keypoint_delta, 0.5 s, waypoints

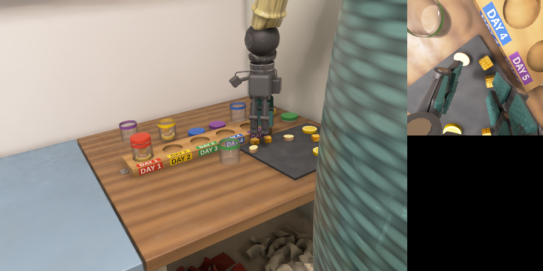R 134 370 904, -1 100 1, 36 0 93, 48. Base. Camera 447, -3 40 92, 100 8 0

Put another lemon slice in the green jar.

R647520436497500493506500507 B500500500
